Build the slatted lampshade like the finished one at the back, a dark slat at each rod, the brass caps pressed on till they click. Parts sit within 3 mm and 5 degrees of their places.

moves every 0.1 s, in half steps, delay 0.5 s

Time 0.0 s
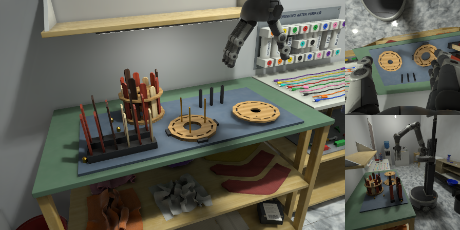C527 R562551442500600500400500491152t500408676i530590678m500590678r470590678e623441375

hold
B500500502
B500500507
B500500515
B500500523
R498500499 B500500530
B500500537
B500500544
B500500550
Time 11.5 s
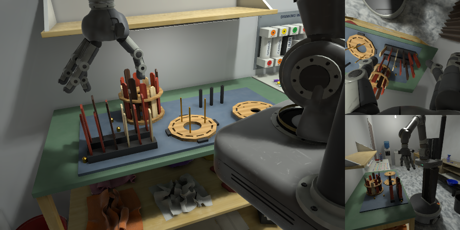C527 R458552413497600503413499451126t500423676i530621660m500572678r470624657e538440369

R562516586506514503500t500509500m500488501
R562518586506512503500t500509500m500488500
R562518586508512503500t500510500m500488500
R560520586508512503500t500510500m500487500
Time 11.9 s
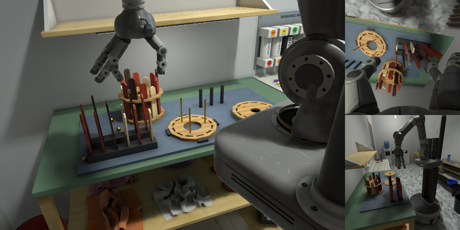C527 R472554432494600508408498460103t500430676i530621660m500557678r470624657e543439370

R560524586508512501500t500510500m500494500
R558526587508512501500t500511500m500494500
R556528587508512503500t500512500
R556530585506510503500t500512500
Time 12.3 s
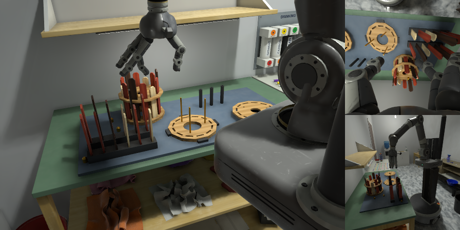C527 R486558452493599512405497470079t500440676i530621660m500543678r470624657e544441376

R555534583506510501500t500512500
R553540583508510501500t500501499m500498499
R551544583508510501500t500506498i500502498m500489497r500497502
R549550580506510501500t500504500i500503497m500499500r500501500
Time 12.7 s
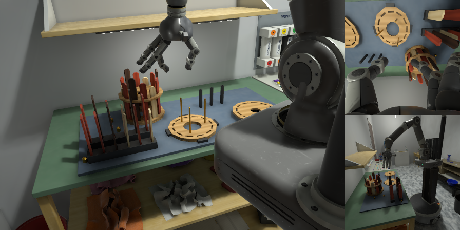C527 R500563472493598518402497479058t500451676i530621660m500532678r470624657e544444385

R545560576506508501500m500502501
R538568567506506501500t500504501
R530574554504504500500i500503497
R518570534504504500500
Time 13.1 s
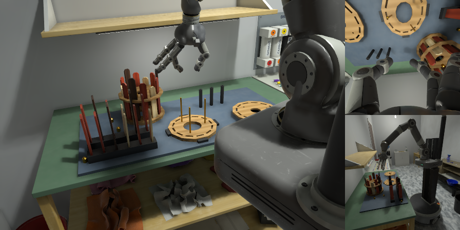C527 R512571491493597522401496487043t500463676i530621660m500529678r470624657e545450397

R508558515m500501500
R500538502i500503497
R498520500
R498510500i500503497
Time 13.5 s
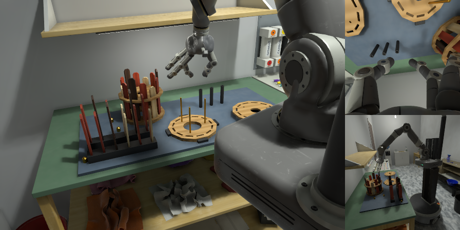C527 R522584508494596526400496493038t500466676i530620661m500528678r470625657e545460412

Ri500503497
R498502498i500503497
Ri500504496
hold
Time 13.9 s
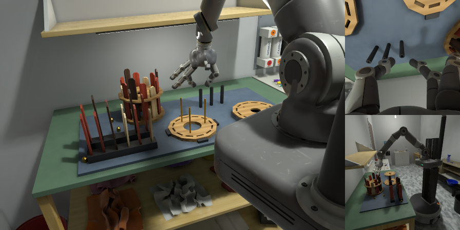C527 R525597513495596527400496495037t500468676i530619662m500529678r470625657e545467420

Ri500506495
hold
R502504500t500506500i500509492m500495500
R502510500
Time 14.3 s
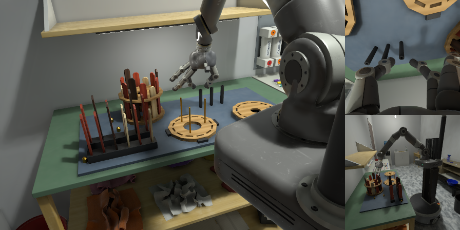C527 R525598513495596528400496495037t500468676i530615665m500529678r470625657e545468420

R502516500m500495500
R502522498t500506500m500495500
R502522498t500505500m500495500
R500520500t500505500m500495500
R500514500t500505500m500494500
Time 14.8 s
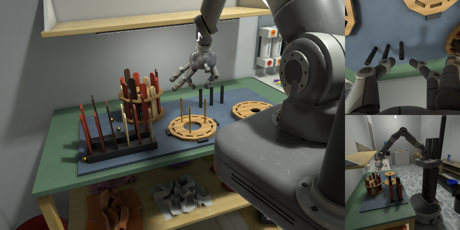C527 R525599513495596528400496495033t500471676i530619662m500527678r470625657e545468420

R500508500t500505500m500495500
R500504500t500505500m500494500
Rt500502500m500498500
Rt500504498i500504497m500493497r500498502
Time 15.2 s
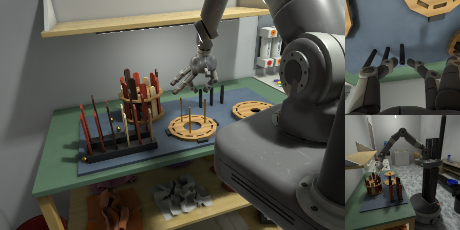C527 R525603513495596528400496495021t500477676i530620661m500521678r470625657e545470422

Rt500508497i500500499m500487494r500493506
R500494500t500511495i500495504m500482492r500493506
R500482500i500492506r500492506
R498460496500498500500t500512496i500492506m500483493r500492506
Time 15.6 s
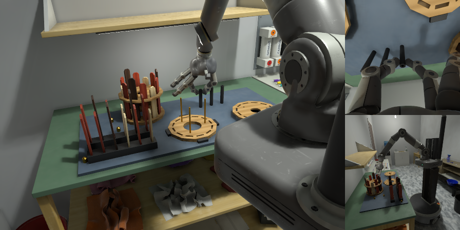C527 R525605513495596528400496495012t500481676i530620661m500516679r470625657e545471423

R497436492500496500500t500511496i500492506r500492506
R490422479500492500500i500492505r500492505
R482418462500484500500i500492505r500492505
R476422449498480500500i500492505r500492505
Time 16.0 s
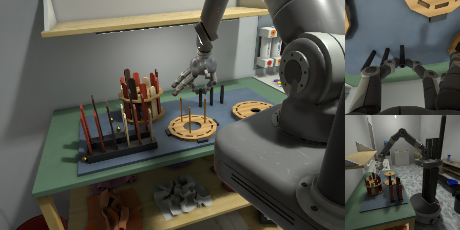C527 R525604513495596528400496495009t500482676i530618662m500515678r470619662e545471423

R469426440498478500500i500492505r500492505
R463434435498478500500r500492505
R460442431498478500500
R456452426498476500500
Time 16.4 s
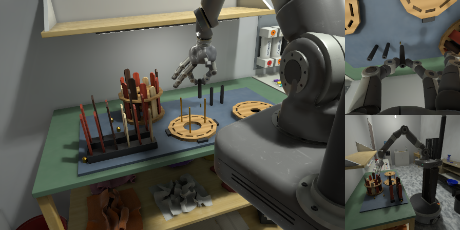C527 R524590509493596528401496489009t500482676i530608669m500515678r470609669e547463416

R453460424498472500500
R452474426498472500500
R454494430500472500500
R464514447500476500500
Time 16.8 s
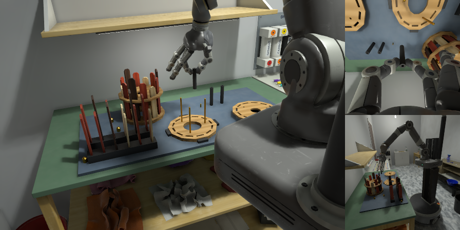C527 R516574495489596526404496473009t500482676i530600675m500515678r470600674e550452403

R481528474498486500500
R493530491
R498520498e493504509
R500510498e494502503
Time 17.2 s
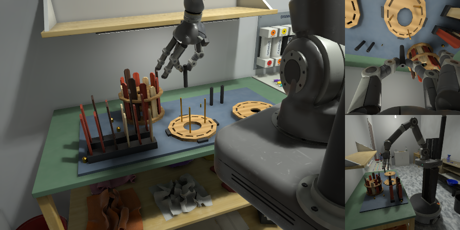C527 R506566479484596523412497453009t500482676i530599675m500515678r470598675e552445390

R500504500e498502502
Re500502502
R500502500
R500502500500498500500
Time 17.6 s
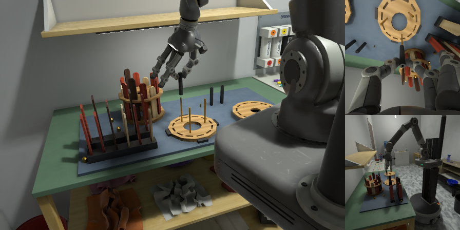C527 R502572473482596521416497446009t500482676i530599675m500515678r470598676e551444389

R500500500
hold
hold
R498502500
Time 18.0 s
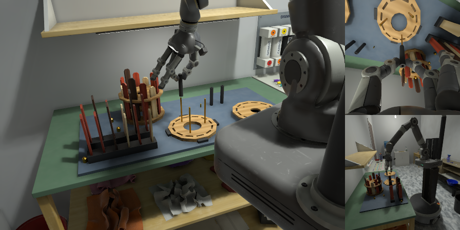C527 R502573473482596521416496446009t500482676i530599675m500515678r470598676e550445390

R498506502
R498508502
R498510502
R500512500
R500512500
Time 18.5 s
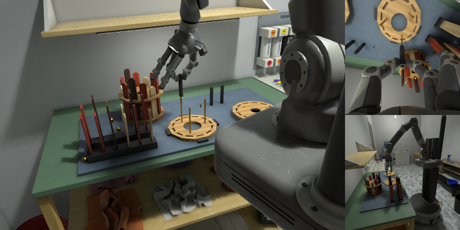C527 R502573473482596521417496445009t500482676i530599675m500515678r470598676e551445390

hold
hold
hold
hold
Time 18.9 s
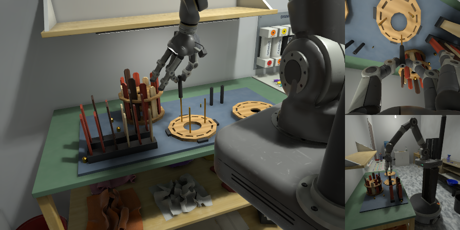C527 R502575473482596521417496445009t500482676i530599675m500515678r470598676e550446391

R500514500
R502532500
R502560500500500502500
R502582500
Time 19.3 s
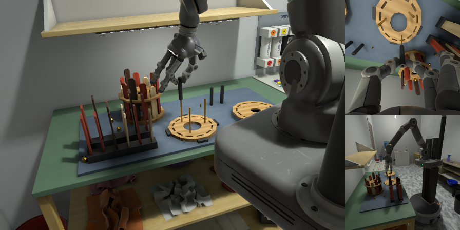C527 R502576473482596521417496445009t500482676i530599675m500515678r470598676e550446392

R500588500
R500578498
R500554498
R500530500
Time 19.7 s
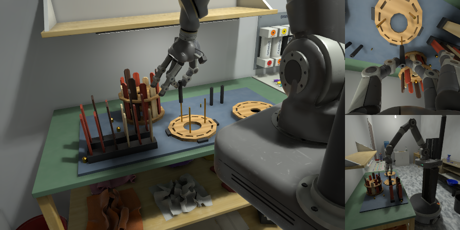C527 R502581474482596521417496445009t500482676i530599675m500515678r470598676e549447394

R500514500
hold
hold
R500500498t500506498m500491497
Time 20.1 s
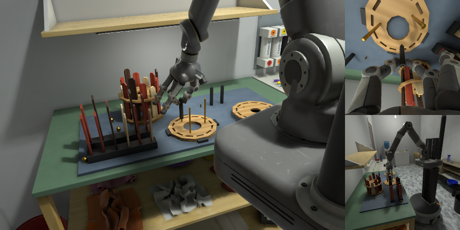C527 R502599473481596521417496445009t500482676i530599675m500515678r470598676e546455405

Rt500499500m500499500
R500498500t500498500m500501500
R500496500t500497500m500502500
R500486500t500497500m500504500
R500472500t500492500i500507496m500508500r500508496
R500452500t500490500i500514491m500511500r500515491
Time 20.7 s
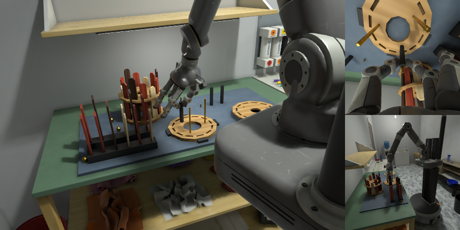C527 R502602473481596521417496445009t500482676i530599675m500515678r470598676e546456408

R504438502500502500500t500491500i500515491r500514491
R513436512502512500500i500514490r500511492
R525446525504522502500i500513490r500511491
R543462547506530503500i500510492r500511491
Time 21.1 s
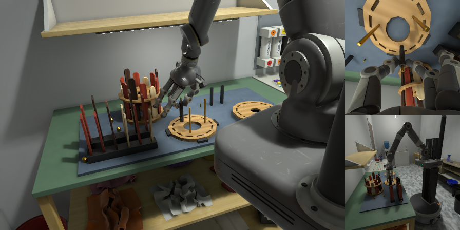C527 R502601473481596521417496445015t500479676i530599675m500518678r470598676e546456407

R559474565506534501500r500509493
R564488574506534501500
R564498576506532501500i500501499e491514523
R564506576506530501500e488520531
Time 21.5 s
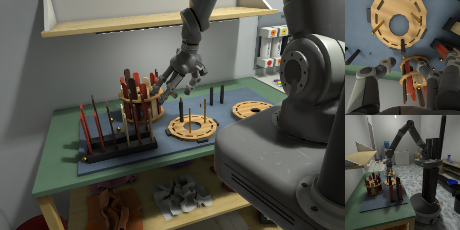C527 R503588474482596523414496448035t500470676i530614666m500528678r470613667e548450399

R562514576506530501500i500501499
R562524576506534499500i500502498
R558532573506536499500
R547540564508534499500
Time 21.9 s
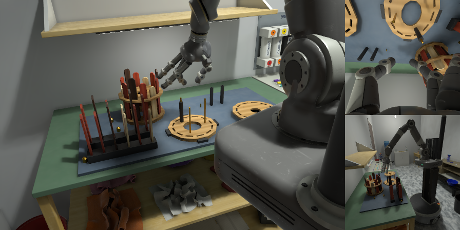C527 R515582488487594530404496471036t500469676i530624658m500529678r470625657e549450398

R536546551508532499500
R521544531506522499500
R507538511502512498500
R502524500
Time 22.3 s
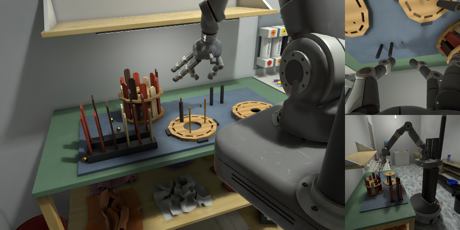C527 R529585505495593536400496495036t500469676i530623659m500529678r470625657e546455407

R498512498
R498506500502500500500
hold
hold
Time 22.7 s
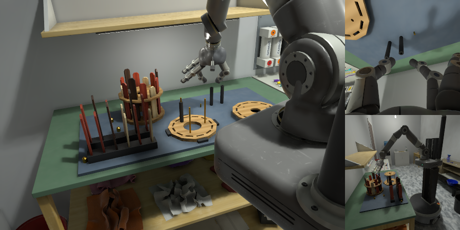C527 R538594517504592540402496518036t500469676i530623659m500529678r470625657e540464416

hold
R500508500t500505500i500502498m500495500
R500514500
R502520500t500505500m500495500
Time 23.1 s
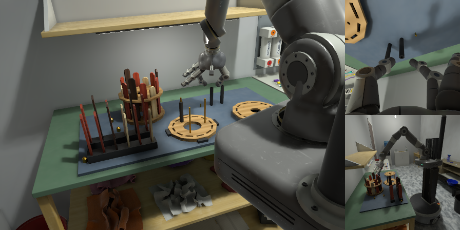C527 R538598517505591540402496520036t500469676i530623659m500529678r470625657e538467417

R502524500t500505500m500495500
R500524500t500505500m500495500
R500518500t500505500m500495500
R500510498t500505500m500494500
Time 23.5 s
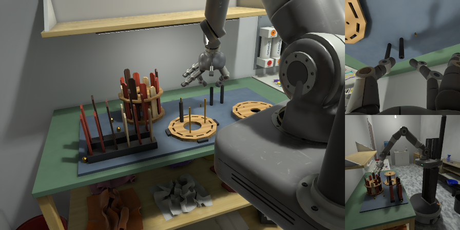C527 R538599517505591541402496520035t500470676i530623659m500528678r470625657e538467418

R500506500t500505500m500494500
Rt500505500m500494500
R500500500t500502500m500498500
Rt500503498i500502498m500493497r500499501
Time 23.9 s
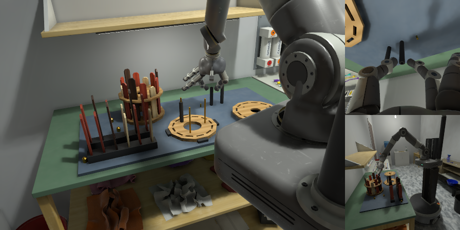C527 R538604517505591541402496520022t500476676i530622659m500521678r470625657e538470420

R500498500t500508497i500498502m500486494r500496504
R500488500t500511495i500494505m500482491r500491507
R500470498i500492507m500483493r500491507
R497446492498506500500t500511496i500492506m500483493r500492506
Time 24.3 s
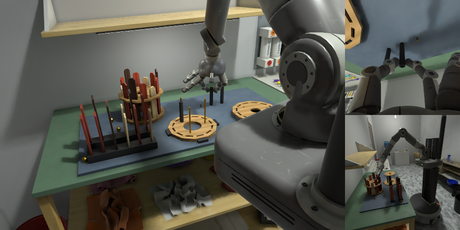C527 R538605517505591541402496520012t500481676i530622659m500516679r470625657e538471421

R494428483498516500500i500493505r500492506
R488418464498526500500i500494504r500492505
R482416446496532500500i500494504r500492505
R478422433496534500500r500492505
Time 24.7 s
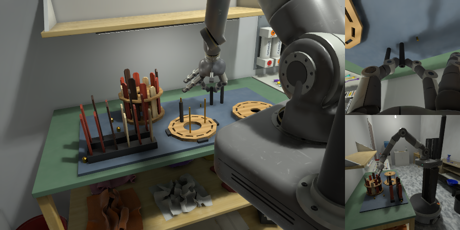C527 R538604517505591541402496520009t500481676i530619662m500514678r470620661e538470420

R477430425498536500500i500496502r500492505
R475438419498534500500
R476444415498534500500e471470418
R474454410498534498500i500496502
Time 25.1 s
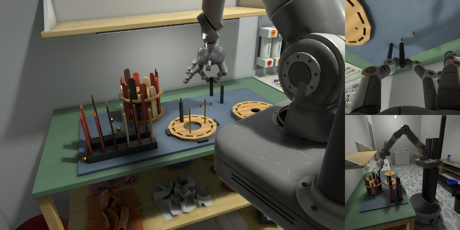C527 R537590512509592539405496531009t500482675i530610669m500514678r470610669e534462410

R471466408498534498500
R472486410500536496500i500495502
R477506419500538496500
R484524446500530496500i500496502
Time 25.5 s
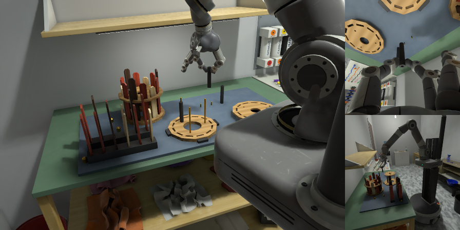C527 R532574496517592535416496554009t500482675i530604672m500514678r470601674e526452392

R493532475500518496500i500496502
R497526492
R498516498
R500508500
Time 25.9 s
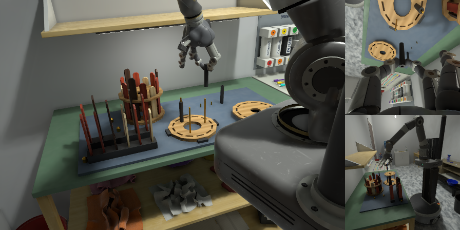C527 R526566476526592529433495574009t500482675i530600674m500514678r470600675e523447375

hold
R500502500
R500502500
hold
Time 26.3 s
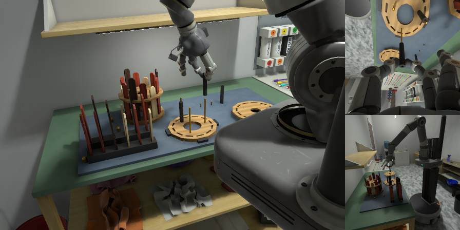C527 R524572468532591526445496583009t500482675i530596676m500514678r470600675e516449373

hold
hold
R500500500
R500504500
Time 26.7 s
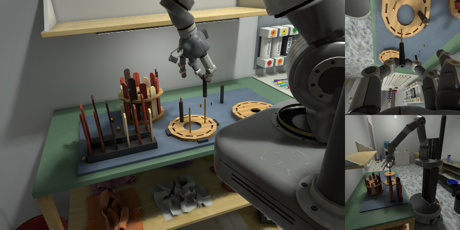C527 R524573468532591525445496583009t500482675i530595676m500514678r470600675e516450373

R500508502
R500510502
R502510502
R502512500
hold
R500504500
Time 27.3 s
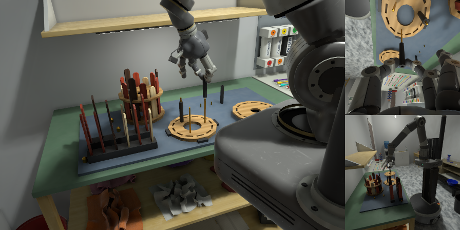C527 R524573468532591525445496583009t500482675i530595676m500514678r470600675e516450373

hold
hold
hold
R500514498
